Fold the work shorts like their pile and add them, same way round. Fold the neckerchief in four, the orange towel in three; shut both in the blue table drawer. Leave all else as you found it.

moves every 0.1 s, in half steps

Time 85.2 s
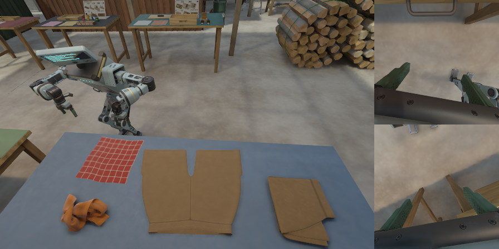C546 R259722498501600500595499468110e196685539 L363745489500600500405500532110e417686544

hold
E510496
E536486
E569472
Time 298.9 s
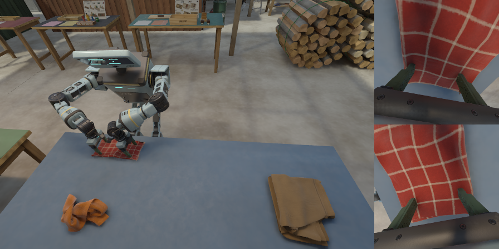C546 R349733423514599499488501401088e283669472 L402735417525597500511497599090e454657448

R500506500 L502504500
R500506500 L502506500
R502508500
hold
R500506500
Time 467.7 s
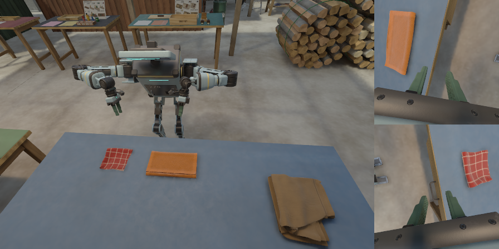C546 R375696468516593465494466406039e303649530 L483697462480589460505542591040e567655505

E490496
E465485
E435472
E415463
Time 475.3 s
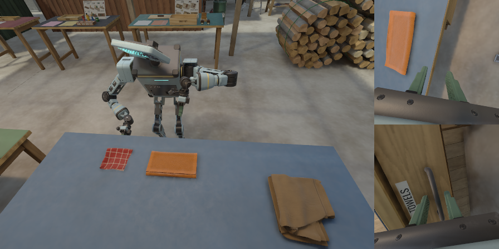C546 R361764454491526404502597526033e316727561 L483697462480589460505542591040e567655505

hold
R501500502500500500467
hold
R500500500
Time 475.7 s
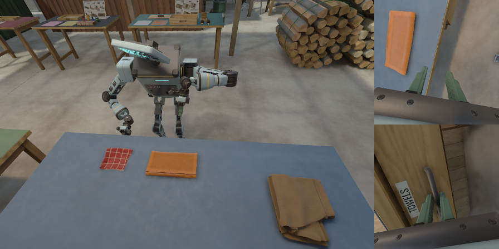C546 R361764454491526404502596526010e316727561 L483697462480589460505542591040e567655505

hold
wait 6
R499496503
R499496507
R501496518
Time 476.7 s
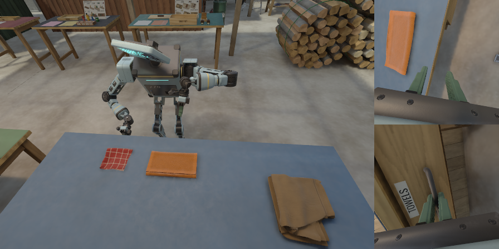C546 R361764454491526404502596526010e316727561 L483697462480589460505542591040e567655505

R503496530
R502496542
R503496551
R504496557
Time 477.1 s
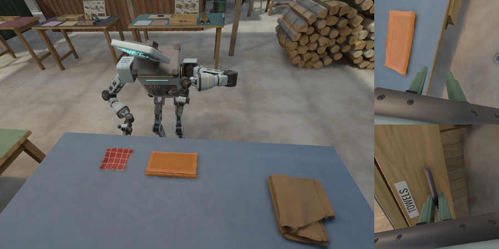C546 R362764461491526404501596526010e315725566 L483697462480589460505542591040e567655505

R504496562
R504496566
R502496567
R504496566499502498500
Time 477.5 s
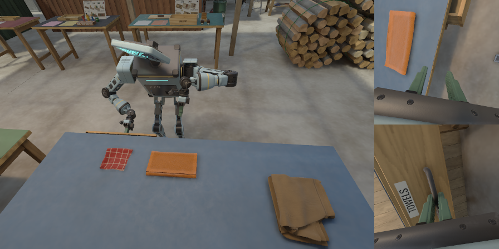C546 R363764474492526404501597526010e313723573 L483697462480589460505542591040e567655505

R504496566
R503496564
R501496561
R502496554
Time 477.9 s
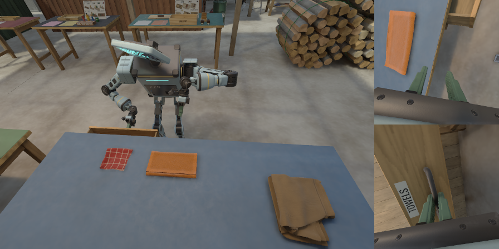C546 R365764486492526404501597526010e312719580 L483697462480589460505542591040e567655505

R501496545
R500496534499504498500
R500496525
R498496517
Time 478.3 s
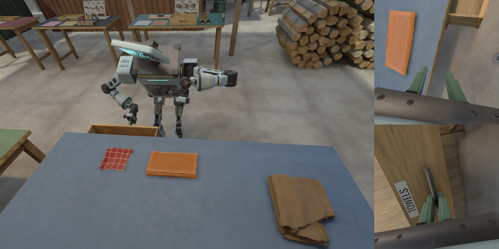C546 R365764492492526404501597526010e311718583 L483697462480589460505542591040e567655505

hold
R498496508
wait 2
R499496510
R499496519
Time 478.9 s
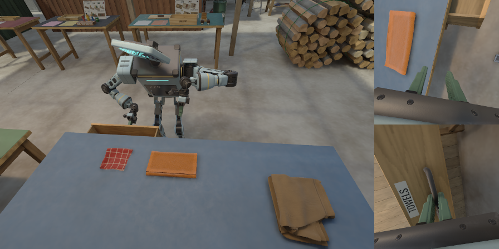C546 R365764493492526404501597526010e311717583 L483697462480589460505542591040e567655505

R500496530
R503496539
R503496548
R505496554500502500500
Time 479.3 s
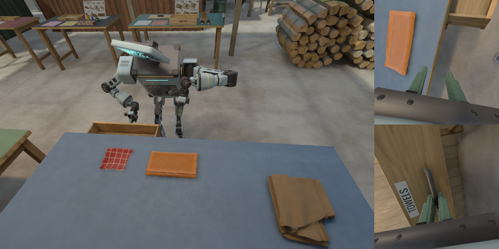C546 R366764500492526404501597526010e311716586 L483697462480589460505542591040e567655505

R506496558
R507496560
R508496557
R508496553
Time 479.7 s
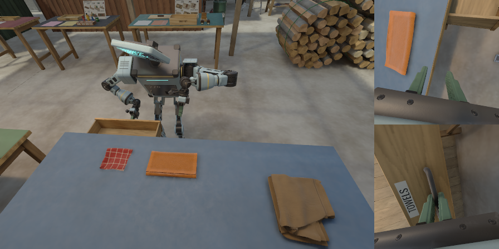C546 R367765509491526404501597526010e311713591 L482697462480589460505542591040e567655505

R507496546
R508496539
R507496530
hold
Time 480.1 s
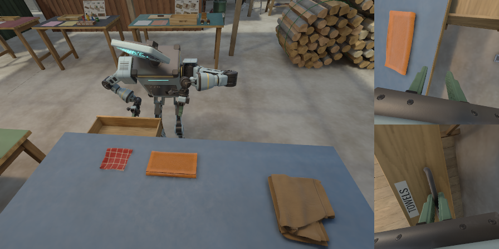C546 R368765517491526404501597526010e311711594 L482697462480589460505542591040e567655505

hold
hold
R506496511
R506496515
R506496519
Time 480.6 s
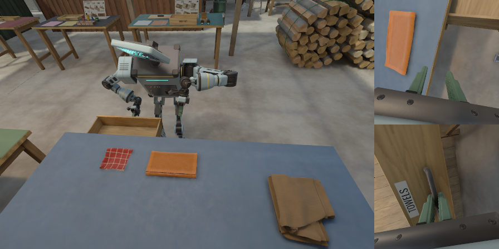C546 R368765518491526404501597526010e311711594 L482697462480589460505542591040e567655505

R507496521
R506496519
R506496519
R506496519
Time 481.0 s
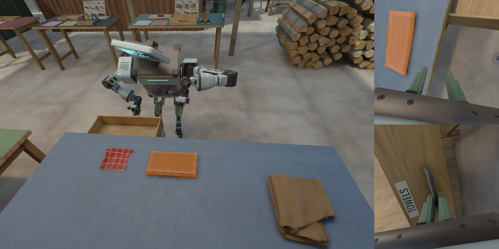C546 R368765521491526404501597526010e311710595 L482697462480589460505542591040e567655505

R506496519
R506496519
R506496519
R506496519
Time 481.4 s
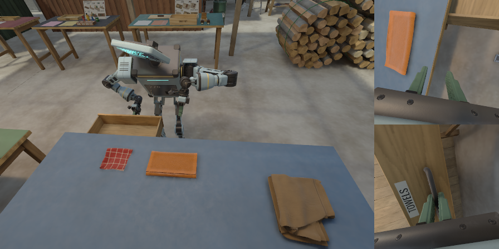C546 R368765523491526404501597526010e311710596 L482697462480589460505542591040e567655505

R506496519
R507496521
R507496521
R508496519
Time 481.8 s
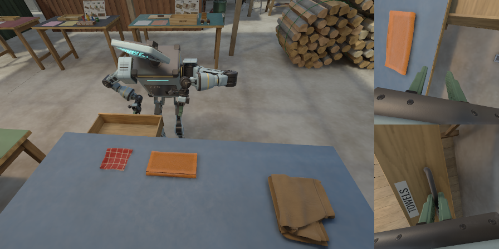C546 R368765526491526404501597526010e311709597 L482697462480589460505542591040e567655505

R508496519
R507496521499500498500
R507496521
R508496519
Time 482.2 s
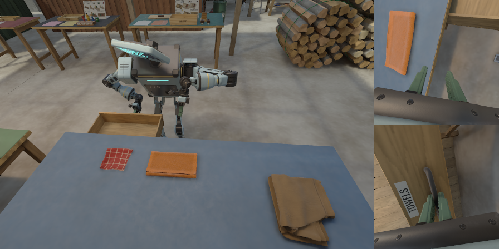C546 R369765528491526404501597526010e311709598 L482697462480589460505542591040e567655505

R508496519
R509496520
R507496521
R509496520
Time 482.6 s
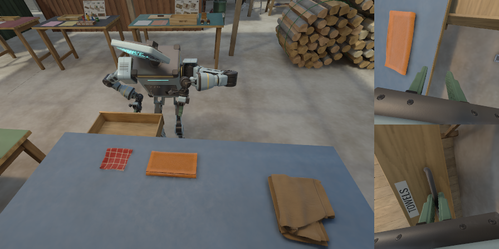C546 R369765531491526404501597526010e311708599 L482697462480589460505542591040e567655505

R508496519
R508496519499498498500
R509496520
R507496521
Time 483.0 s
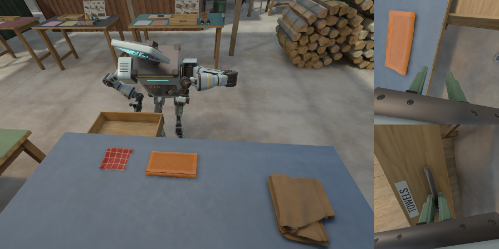C546 R369765533491525404501597525010e312708600 L482697462480589460505542591040e567655505

R509496520
R509496520
R509496520
R507496517
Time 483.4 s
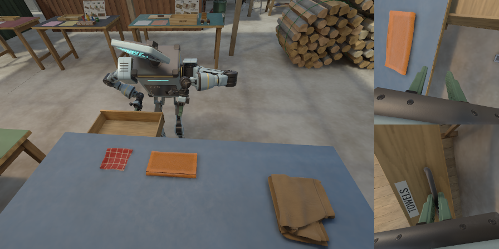C546 R369765536491525404501597525010e312708601 L482697462480589460505542591040e567655505

R507496512
hold
hold
R500500500500500500500
hold
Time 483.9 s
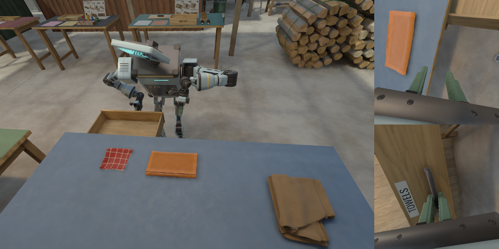C546 R369765536491525404501597525010e312707601 L483697462480589460505542591040e567655505

hold
hold
R501500502500500500520
hold
hold
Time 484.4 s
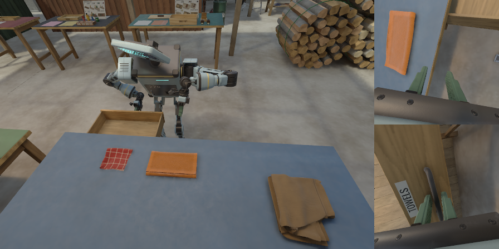C546 R369765536491525404501597525021e312707601 L483697462480589460505542591040e567655505

R500500500
R500500500500500500504
hold
hold
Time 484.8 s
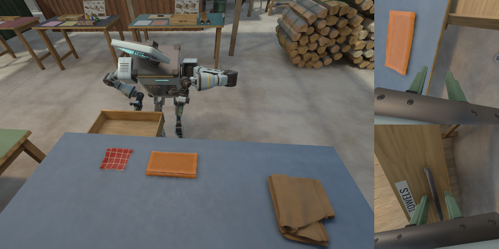C546 R369765536491525404501597525034e312707601 L483697462480589460505542591040e567655505

R503496514
R507490530
R507492526
R503496510499498498500
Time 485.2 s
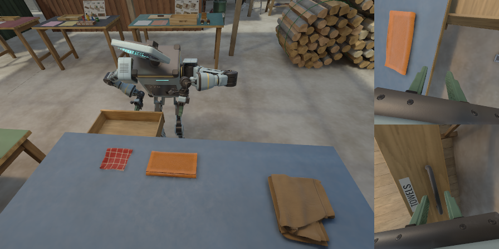C546 R370764540492525404501597525034e312706602 L483697462480589460505542591040e567655505

hold
R500500500500500500500
hold
hold
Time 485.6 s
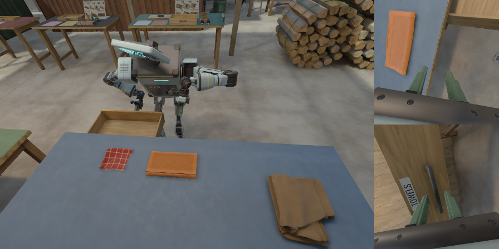C546 R371763541492525404501597525034e312706602 L483697462480589460505542591040e567655505

R497496515
R495490532501502497500
R476466531496494497500
R451438520488484499503
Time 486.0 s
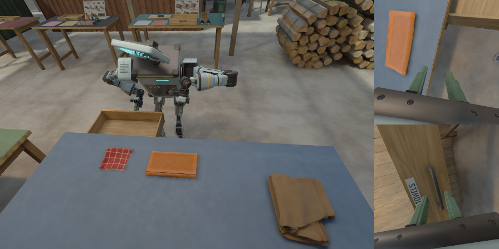C546 R368760546494524403502597524034e309702602 L483697462480589460505542591040e567655505

R438424511484478500500
R434420508484478500500
R431418503486478499500
R432420496487480498500
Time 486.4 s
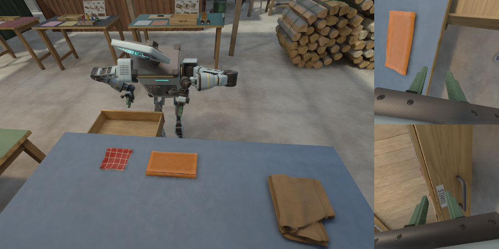C546 R356745548508515401499599515037e296682583 L483697462480589460505542591040e567655505

R431424478490480499500
R433430461493482499500
R436438446496484500503
R440446435496484500505e515416394
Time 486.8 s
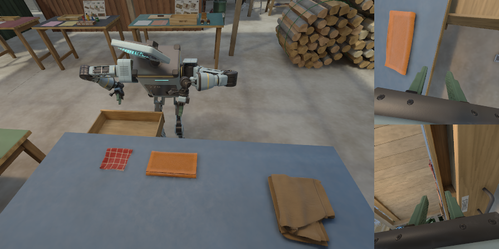C546 R340727540525509404498600509040e293664556 L483697462480589460505542591040e567655505

R450462420496486500500e520414432
R462478409497490499500e521424463
R478492401e518442474
R491502396501504502504
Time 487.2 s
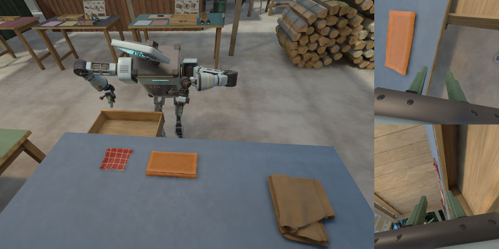C546 R332722521533507406498600507042e298648545 L483697462480589460505542591040e567655505

R504508393503506501500
R511508394503506501500
R518508395503506501500
R523508396503506501505e502504495
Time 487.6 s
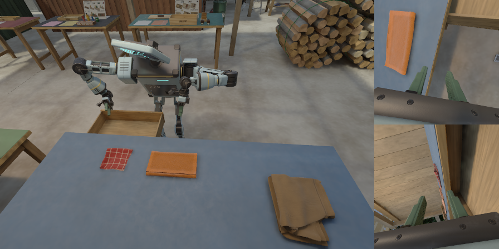C546 R334723498529509405498600509046e299644544 L483697462480589460505542591040e567655505

R527508399505508502500e501502488
R529508402513508502500e504500486
R533504409522508504500e514480476
R538498415531508503504e530454459
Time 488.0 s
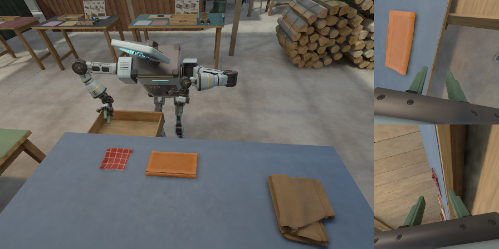C546 R339724479524515404497599515051e301643540 L483697462480589460505542591040e567655505

R546490421537508505500e550434441
R552486424539508504500e561428440
R554482428539508504500e559436457
R553480430536510503504e560442460
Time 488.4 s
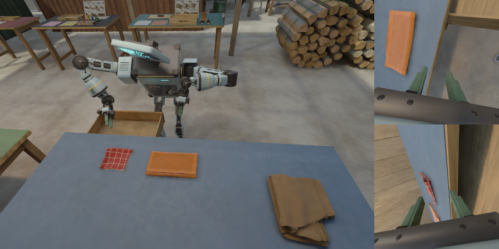C546 R350721462518541411496591541055e312629529 L483697462480589460505542591040e567655505

R551480434536510503500e568442458
R550484437537510505500e578444455
R539488447531508503500e562462467
R529494461526506502500e532486480
